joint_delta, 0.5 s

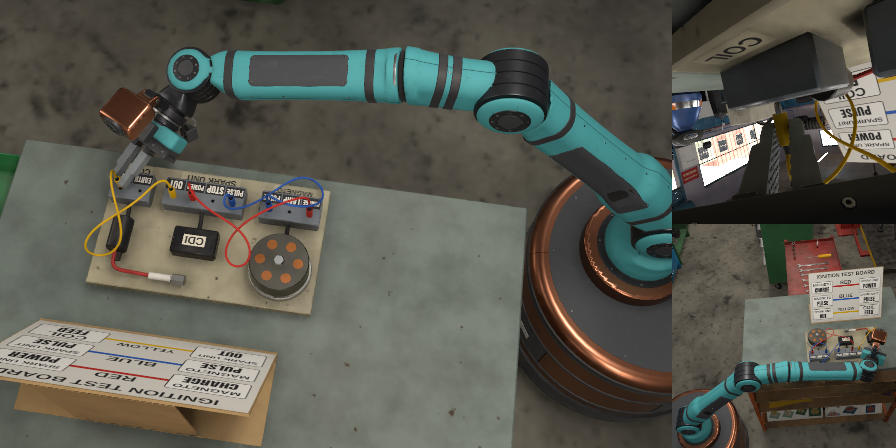R joints -18 39 61 74 56 -91, 1024 509 79, 22 92 -34, -97 23 -1, 11. Base. Camera 414 952 1436, 15 -36 -92, -90 -43 1

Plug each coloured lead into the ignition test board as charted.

R500505507502497492490
